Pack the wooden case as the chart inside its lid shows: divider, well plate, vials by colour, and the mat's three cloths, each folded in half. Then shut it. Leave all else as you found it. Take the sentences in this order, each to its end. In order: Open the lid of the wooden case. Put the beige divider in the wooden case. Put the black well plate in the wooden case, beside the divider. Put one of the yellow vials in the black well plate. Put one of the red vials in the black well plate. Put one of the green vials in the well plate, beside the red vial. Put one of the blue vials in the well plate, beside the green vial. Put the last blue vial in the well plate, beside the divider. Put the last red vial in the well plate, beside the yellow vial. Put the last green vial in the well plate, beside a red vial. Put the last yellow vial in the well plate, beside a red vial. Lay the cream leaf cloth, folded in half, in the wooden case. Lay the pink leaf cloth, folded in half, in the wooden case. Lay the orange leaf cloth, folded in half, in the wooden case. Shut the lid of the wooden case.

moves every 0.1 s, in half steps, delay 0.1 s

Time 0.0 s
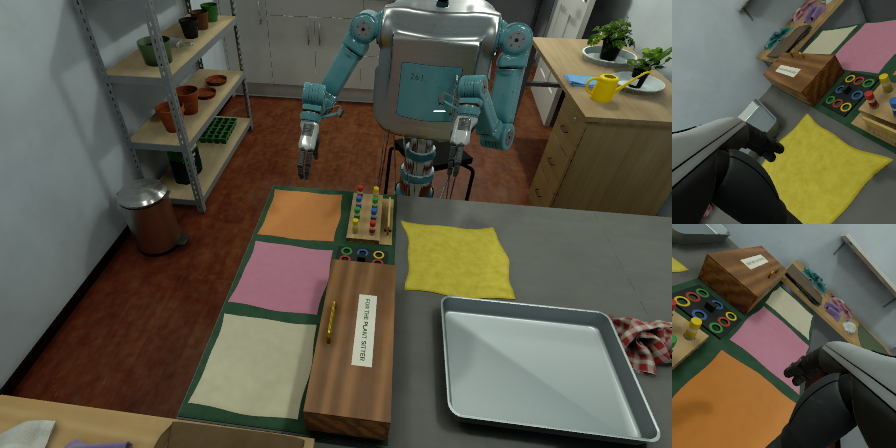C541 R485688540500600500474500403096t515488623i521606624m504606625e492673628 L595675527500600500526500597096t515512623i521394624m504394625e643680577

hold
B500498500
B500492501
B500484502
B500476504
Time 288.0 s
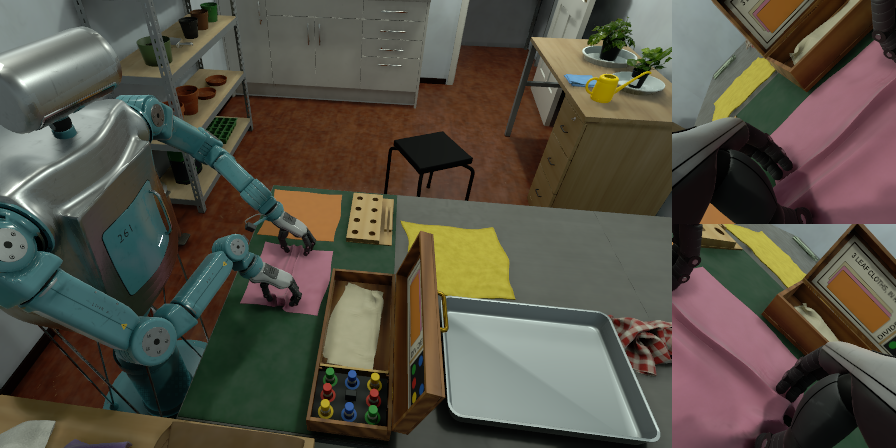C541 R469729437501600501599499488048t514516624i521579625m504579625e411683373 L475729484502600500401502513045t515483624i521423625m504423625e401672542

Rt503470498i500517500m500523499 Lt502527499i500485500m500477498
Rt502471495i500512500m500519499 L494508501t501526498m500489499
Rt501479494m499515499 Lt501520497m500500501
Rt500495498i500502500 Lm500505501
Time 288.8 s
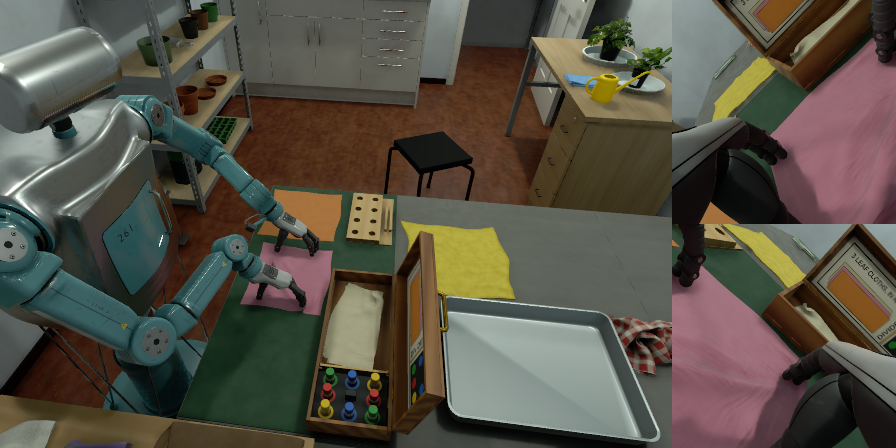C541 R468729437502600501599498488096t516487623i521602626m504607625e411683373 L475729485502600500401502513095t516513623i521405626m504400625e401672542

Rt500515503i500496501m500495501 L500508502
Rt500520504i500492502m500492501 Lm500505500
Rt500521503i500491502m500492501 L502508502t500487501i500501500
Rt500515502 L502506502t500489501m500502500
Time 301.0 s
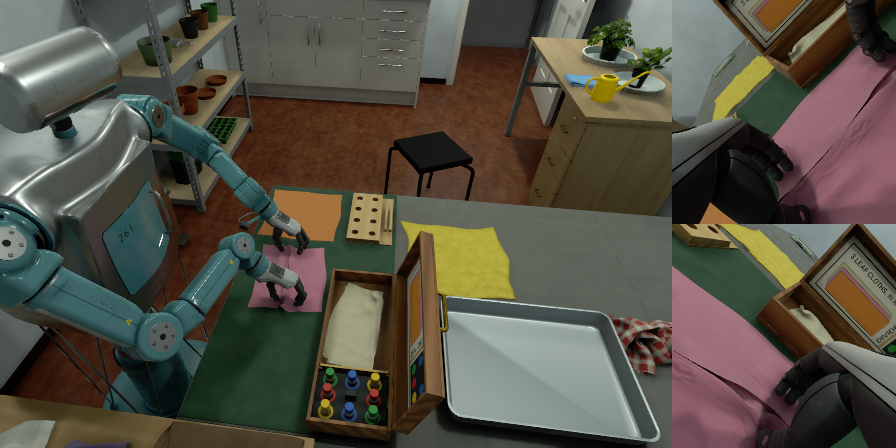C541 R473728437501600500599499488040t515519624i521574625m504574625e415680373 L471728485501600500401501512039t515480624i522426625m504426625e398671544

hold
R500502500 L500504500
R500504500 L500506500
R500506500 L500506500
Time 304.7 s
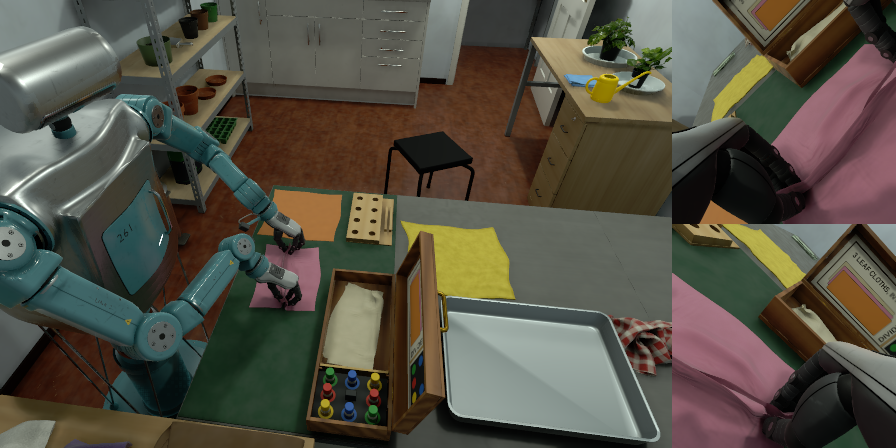C541 R472729437501600500599499488004t515531623i520546624m504554623e415680374 L470729485501600500401501512003t515467623i522453624m504447623e398671543

Rt501513497m500497500
Ri498491496m500497499 Lt501486496i499509496m500503500
Rt502515496m500496499 Lt502485496i500510496
hold
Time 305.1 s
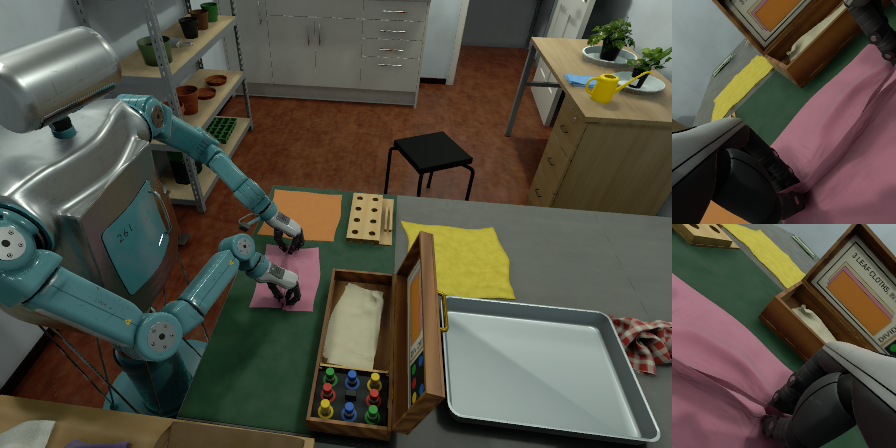C541 R472729437501600500599499488002t515532624i521546624m504551624e415680374 L471729485501600500401501512002t515467624i520453624m504448624e398671543

Rt502515496 Lm500503499
Lt501483495i497510495m500504499
Rm500497499
R502504496 L500502502
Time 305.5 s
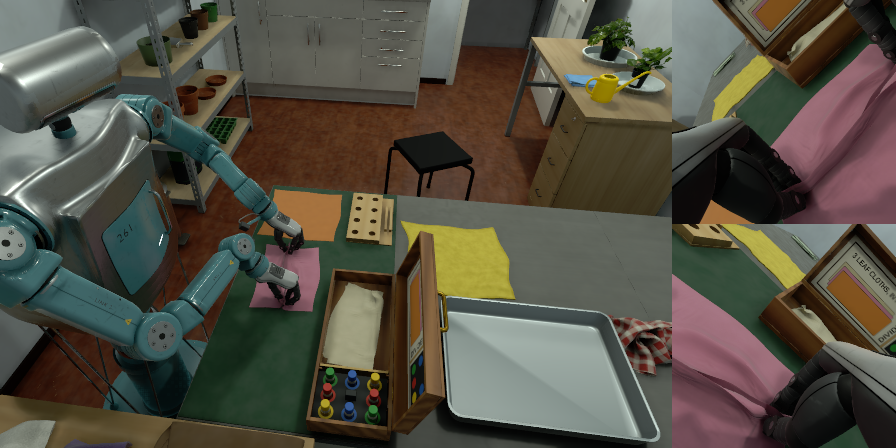C541 R472729437501600500599499488001t514532624i519546624m504550624e415680374 L471729485501600499401501512001t515467624i519452625m504450624e398671543

R502498496 L502496504
R502490496 L502490502
R500484498 L502482500
R498482500 L500480500
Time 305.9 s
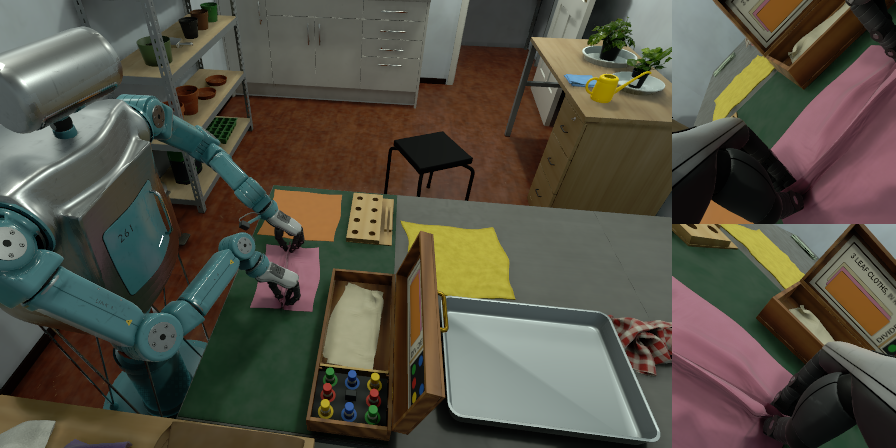C541 R473727437501600500599499488001t514532624i519546624m504550624e415680373 L471727485501600500401501512001t513466624i517451625m504449624e398671544

R498482500 L502480500
R500482500 L502480500
R500480498 L502480500
R500480498 L502480500500502500500
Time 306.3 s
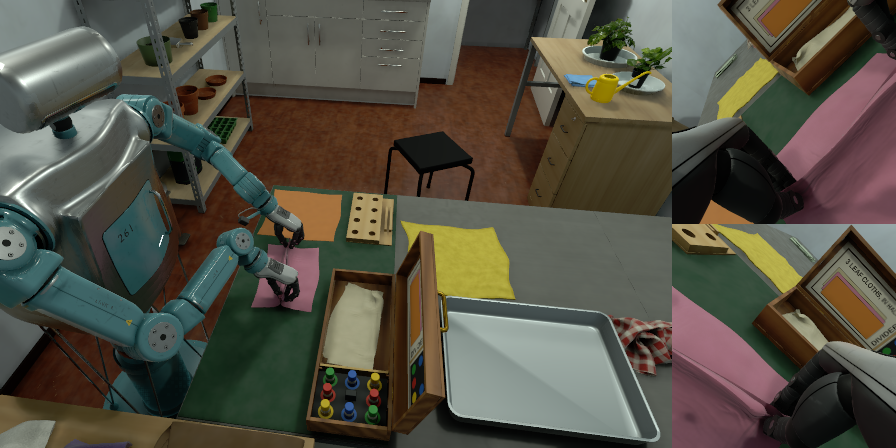C541 R472723437501600500599499488001t514532624i519546624m504550624e416680373 L471723485501600500401501512001t513466624i517451625m504449624e399669544

R500482498 L504482500
R500482500 L504482500
R500482498 L504482498
R498482498 L504480498
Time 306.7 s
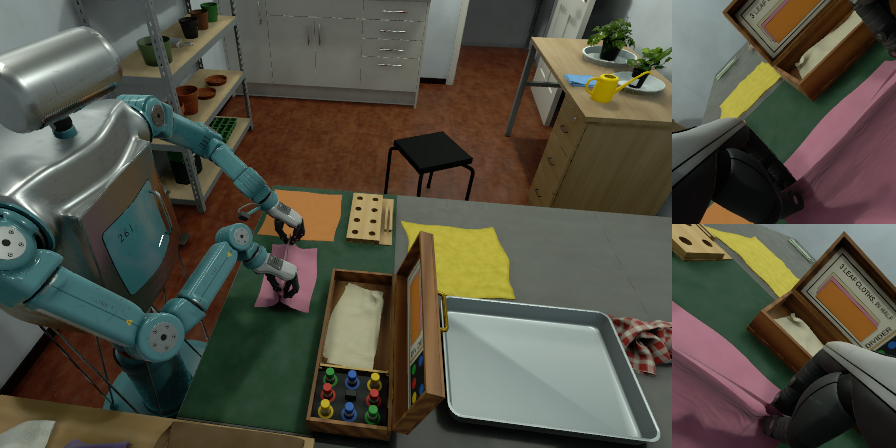C541 R472719436501600500599499488001t514532624i519546624m504550624e416679373 L472719485501600500401501513001t513466624i517451625m504449624e400668545

R498482498 L506482499
R500482498 L506482499
R500482498 L506482497
R498482498 L508482497
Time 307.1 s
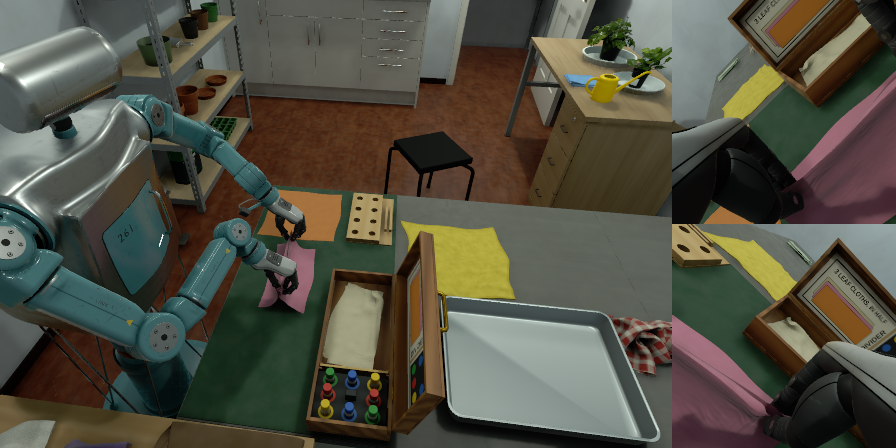C541 R472715436501600500599499488001t514532624i519546624m504550624e417678372 L473715484501600500401501513001t513466624i517451625m504449624e402667545

R500482498 L508482497
R500480498e509492495 L508482497
R500482496 L508484497
R500486496 L508486497
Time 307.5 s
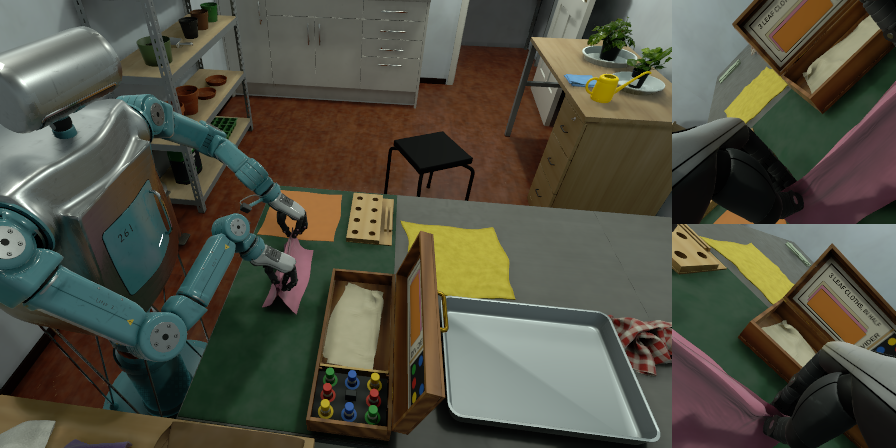C541 R472711436501600500599499488001t514532624i519546624m504550624e418677372 L474711484501600500401501513001t513466624i517451625m504449624e404667545

R498490498 L504492500
L502496500
hold
hold
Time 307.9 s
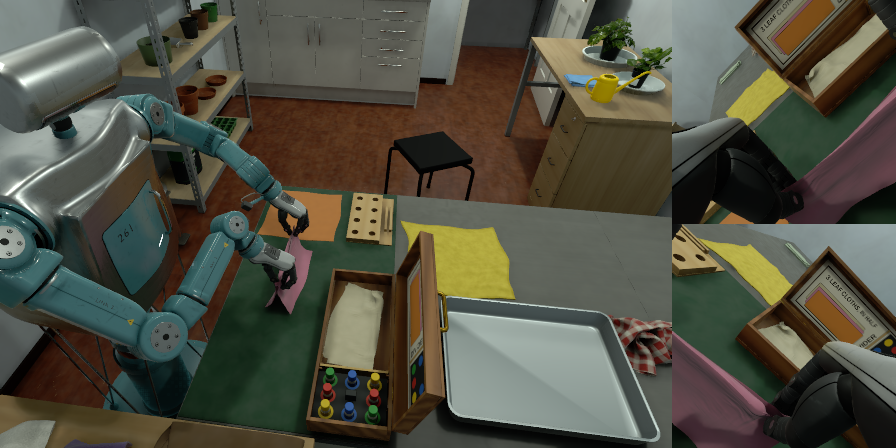C541 R471709435501600500599499488001t514532624i519546624m504550624e419677371 L475709483501600500401501513001t513466624i517451625m504449624e405667545

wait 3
R504492496 L504492496
R505484489 L507484489
R508478483 L510478483
R510474479 L510476481
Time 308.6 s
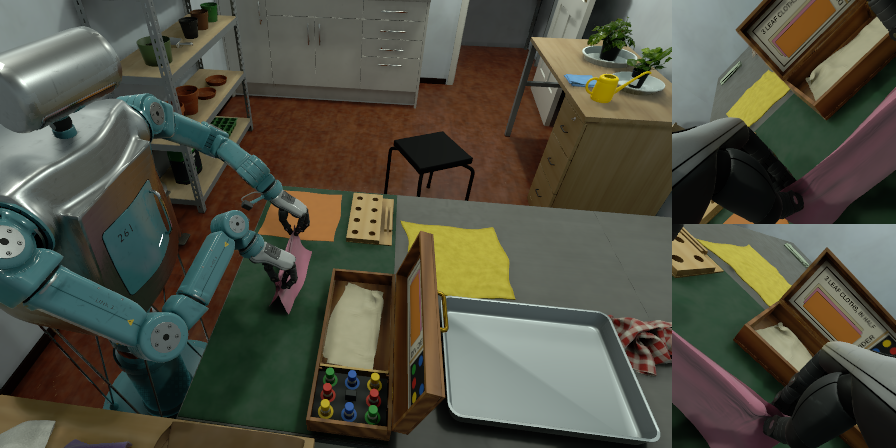C541 R472708434501600500599499488001t514532624i519546624m504550624e419676371 L476708482501600500401501513001t513466624i517451625m504449624e407667544

R509472477500500502500 L512474479
R509474475 L513474474502498502500
R511480471 L513480470
R511486469 L514484468
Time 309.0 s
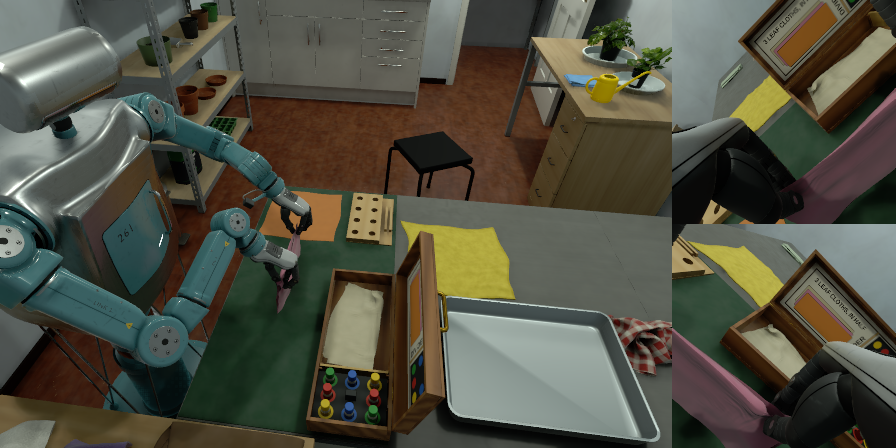C541 R474702430501600500599499488001t514532624i519546624m504550624e421675368 L478702478501600500401501512001t513466624i517451625m504449624e412669539

R512490464 L513490468
R510492465 L510494467
R508496463 L510496465
R506496463 L510496463
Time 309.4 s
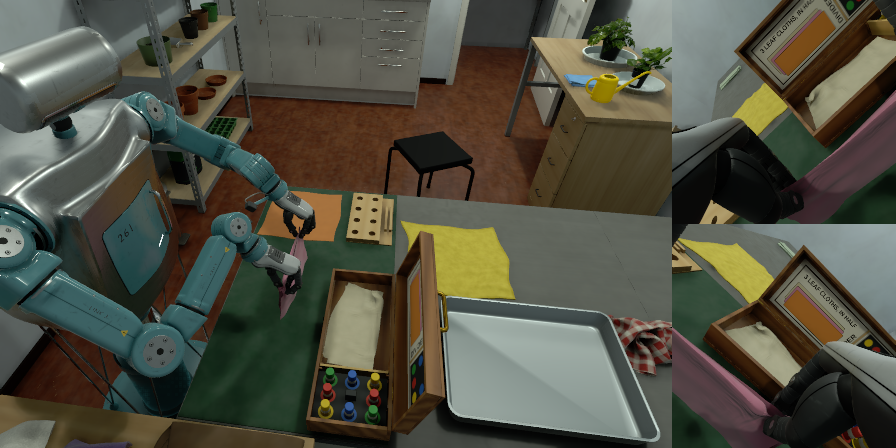C541 R476700422500600500599500488001t514532624i519546624m504550624e421674362 L481700471500600501401500512001t514466624i517451625m504450624e418672532

R506498463e498494466 L508498463
R508498463 L508496465
R508498463 L508498465
R508498465 L510498465
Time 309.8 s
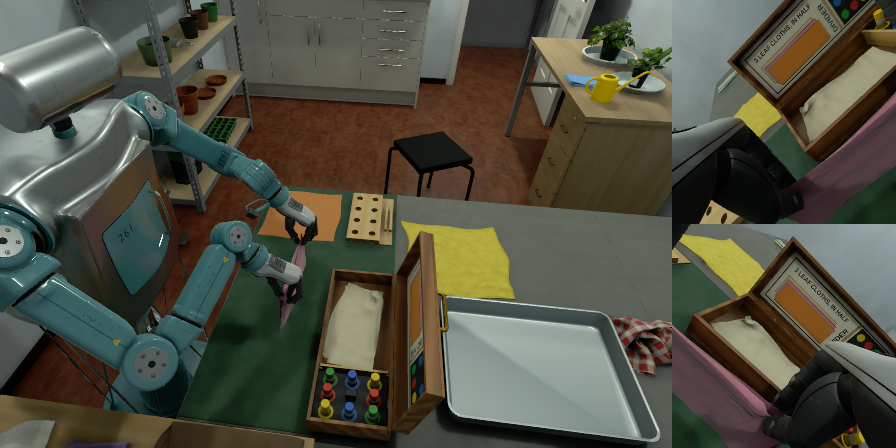C541 R478699415501600500599499488001t514532624i519546624m504550624e421673355 L483699463500600501401500512001t514466624i517451625m504450624e422675525

R510498465 L510498463
R512498464 L512498464
R516500466 L516500466
R518502468 L518500468
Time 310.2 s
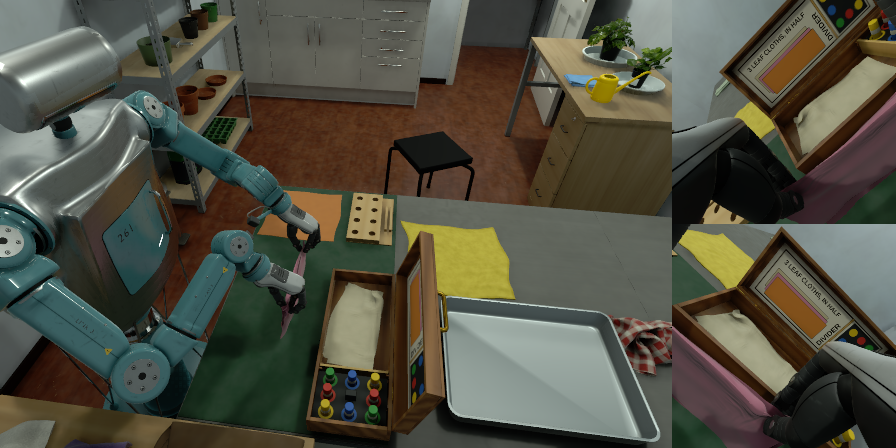C541 R480699407500600500599500488001t514532624i519546624m504550624e419673350 L485699455500600501401500512001t514466624i517451625m504450624e426676517

R523502469 L521502469
R523502471 L525502471e520494478
R525504473 L527504475
R530504477 L530504477
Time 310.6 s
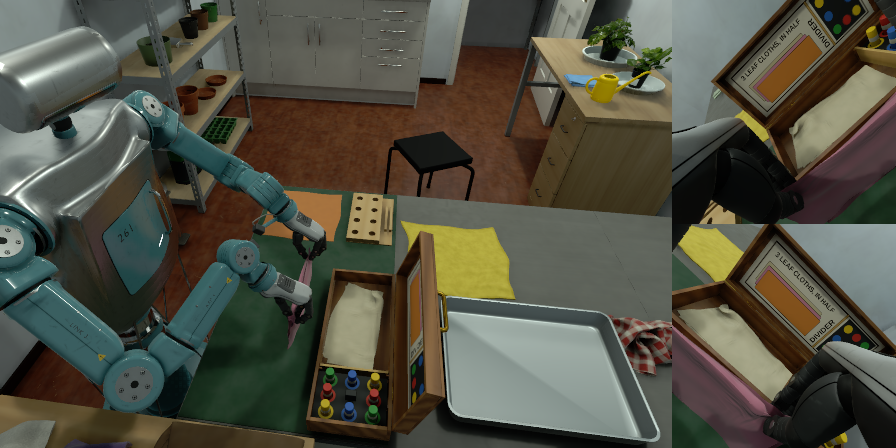C541 R484699401500600500599500488001t514532624i519546624m504550624e419671346 L490699449500600501401500512001t514466624i517451625m504450624e431676511

R532506482 L530506480
R533508486 L533508486
R533510490 L533510492
R533512492500500498500 L533512492498502498500
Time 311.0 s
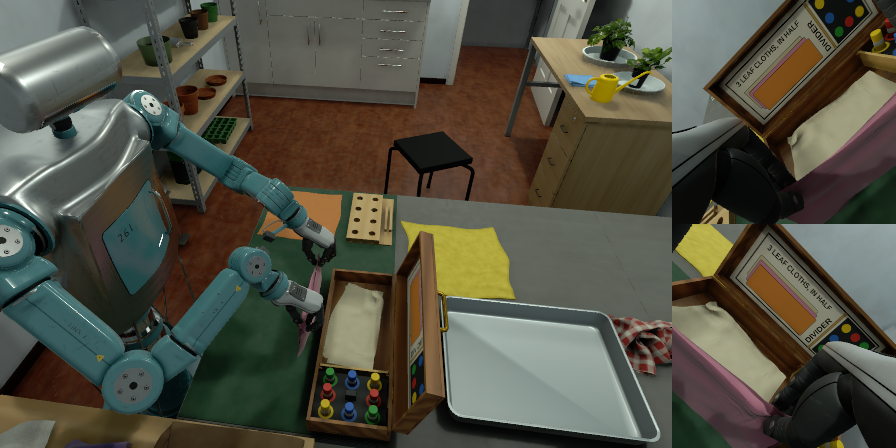C541 R491701397500600500599500488001t514532624i519546624m504550624e420670345 L496701445500600501401500512001t514466624i517451625m504450624e434674506

R534516494 L534516494
R532518496 L534518496500500496500
R532516496500500496500 L534516496
R532516494e511492505 L532516494
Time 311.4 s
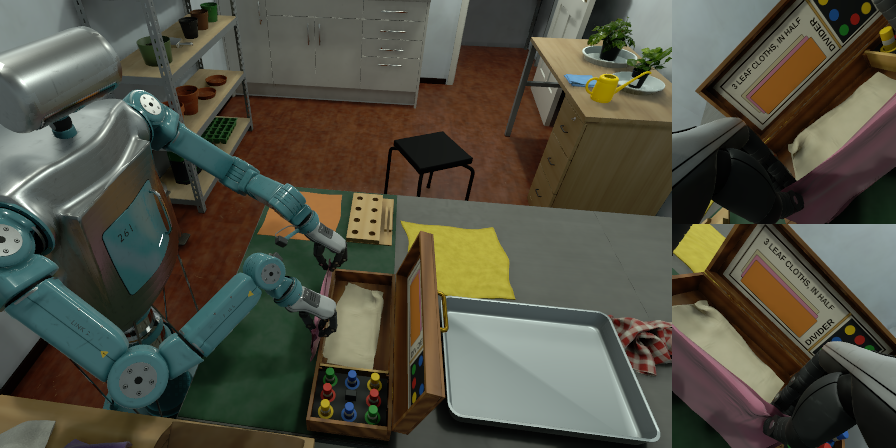C541 R498704395500600500599499488001t514532624i519546624m504550624e422669347 L504704443501600500401501512001t514466624i517451625m504450624e436674503

R534516494500500496500 L532516494500500498500
R534516496 L534518496500500496500
R532516496500498496500 L534516496499500494500
R530516495 L530516497
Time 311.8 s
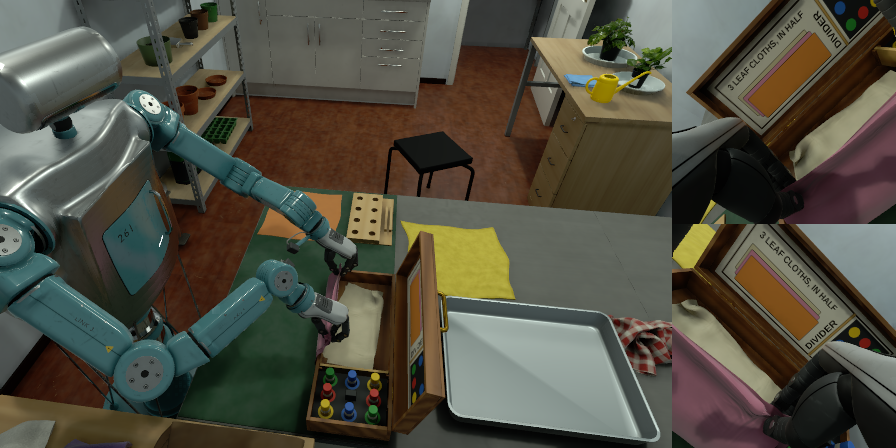C541 R505707394503600499599497488001t514532624i519546624m504550624e424667349 L511707442503600500401503512001t514466624i517451625m504450624e438672500

R524514495500500496500 L524512497500500496500
R518510498 L518508498
L510504499
hold
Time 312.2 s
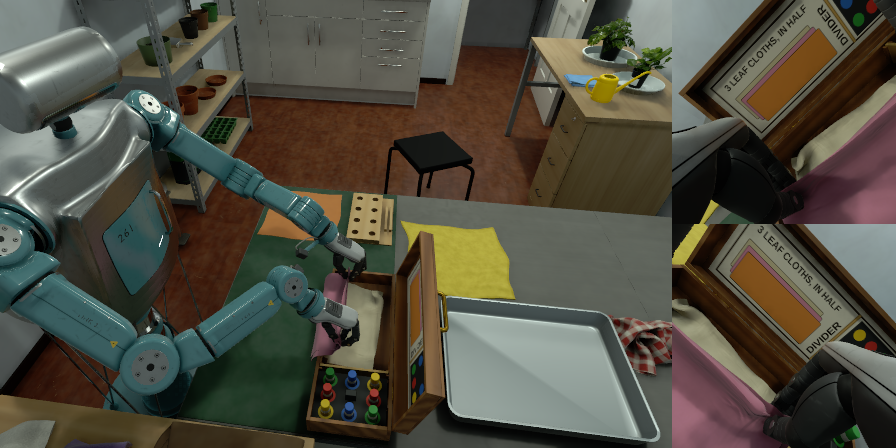C541 R511710394505600499599495488001t514532624i519546624m504550624e426667352 L516710442505600500401505512001t514466624i517451625m504450624e439672497

hold
R500500500
hold
hold
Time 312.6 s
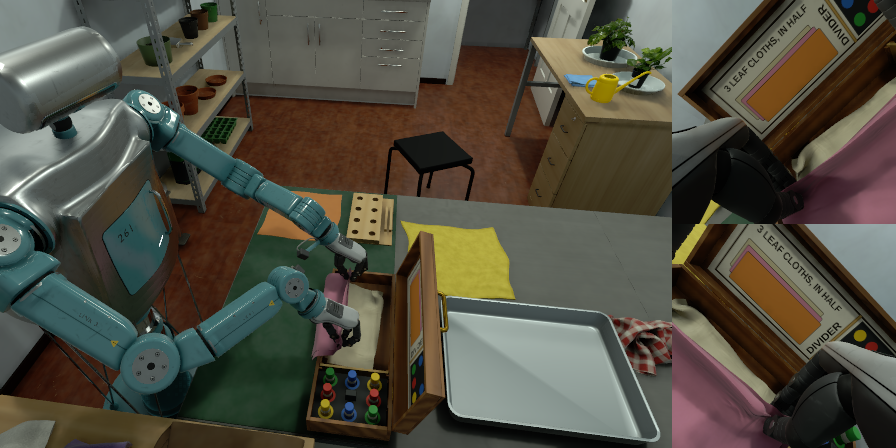C541 R511710394505600499599495488001t514532624i519546624m504550624e426667352 L517710442505600500401505512001t514466624i517451625m504450624e439672497

hold
hold
R504502500 L504504500
R510506499500500498500 L510506499498500500500
R516510498 L516510498498500498500
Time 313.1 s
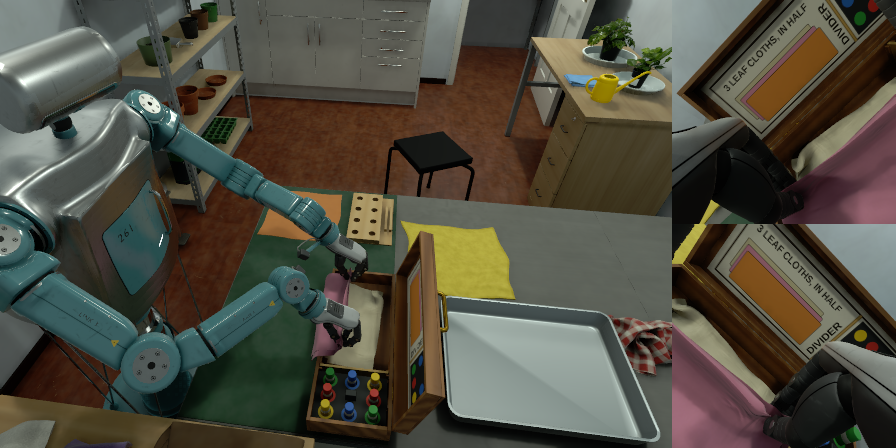C541 R511711394505600499599495488001t514532624i519546624m504550624e426667352 L517711442505600500401505512001t514466624i517451625m504450624e439672497

R518512498 L518512498
R520512496502500498500 L518514498
R520512496 L518512498
R518514496500500498500 L520512498500500498500
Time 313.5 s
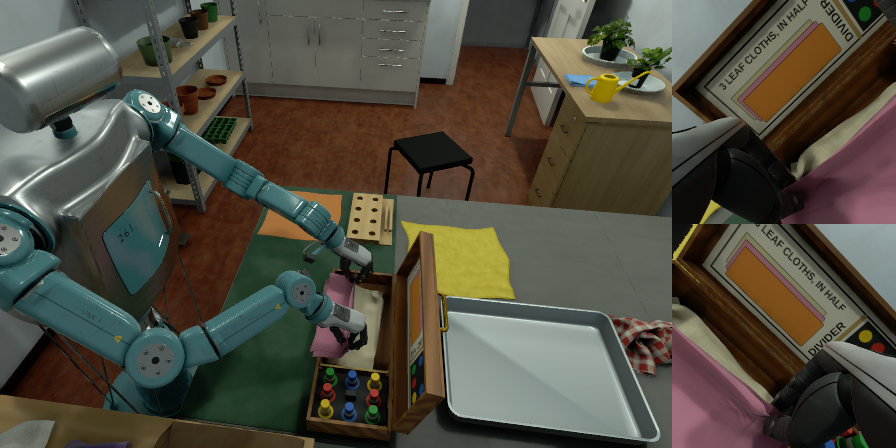C541 R515713393507600500599493488001t514532624i519546624m504550624e427666354 L521713441506600499401506512001t514466624i517451625m504450624e440671495

R518514498 L520512498
R518514498500500498500 L518514498500500498500
R518512498 L518514498500500498500
R518512498500500498500 L518514498
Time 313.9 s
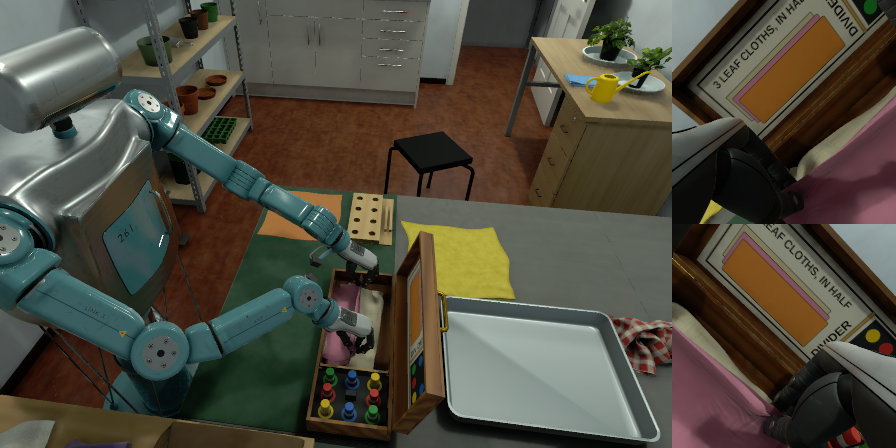C541 R519716393507600500599493488001t514532624i519546624m504550624e429665357 L525716441507600499401507512001t514466624i517451625m504450624e442670492

R520514496 L518512498500500498500
R518516496500500498500 L518514498500500498500
R518516498500500496500 L518516498500500496500
R518516498 L516516496
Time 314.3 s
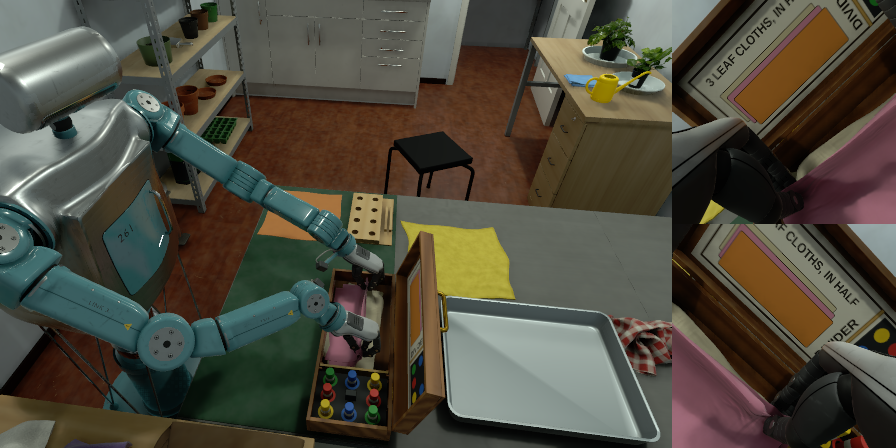C541 R523719392509600499599491488001t514532624i519546624m504550624e430664361 L529719440508600499401508512001t514466624i517451625m504450624e443668489

R516514498500500496500 L516514498
R512512499 L512512499500500498500
R508510499 L508510499
L504506500500500498500
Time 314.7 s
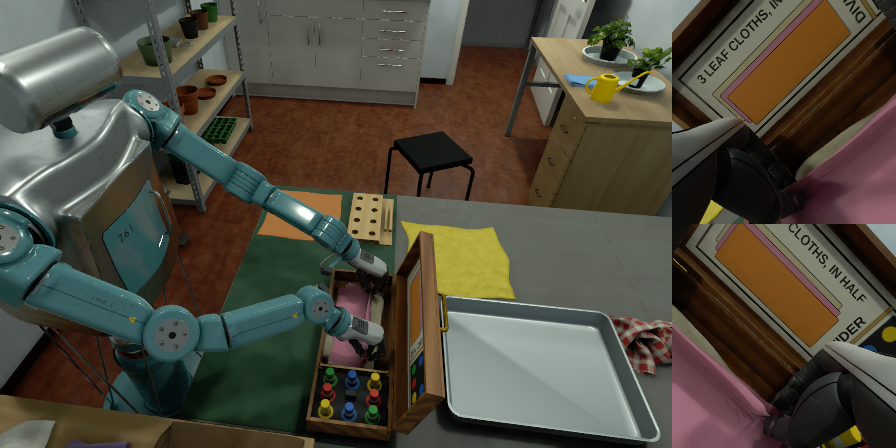C541 R526722392511599499599489488001t514532624i519546624m504550624e432663364 L532722440510600499401510512001t514466624i517451625m504450624e444667486

hold
L500500500
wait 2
Rt502510497i501497498m500502500 L498500500t503490497i503506498m501498500
R498500500t501501499i502513502m500511501 Lt502499500i503494501m500490501
